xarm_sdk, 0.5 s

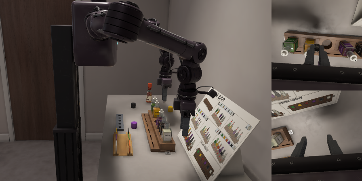R 387 -378 1057, 0 0 -100, -15 -99 0, 50. L 403 81 1029, 0 0 -100, 0 -100 0, 10. Base. Camera 137 -1172 1432, 8 96 -27, 100 -8 3
right.set_servo_cartesian([386.7, -377.6, 1057.0, 179.9, 0.1, -8.5])
right.set_gripper_position(389)
left.set_servo_cartesian([402.9, 80.7, 1029.3, -180.0, -0.1, 0.0])
left.set_gripper_position(80)
base.move(0.0, 0.0, 0.0)

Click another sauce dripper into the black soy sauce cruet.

right.set_servo_cartesian([386.6, -377.9, 1056.9, 179.9, 0.2, -8.5])
left.set_servo_cartesian([380.9, -35.9, 1057.2, -180.2, -0.1, 0.0])
left.set_gripper_position(2)
base.move(0.1, 0.0, 0.0)
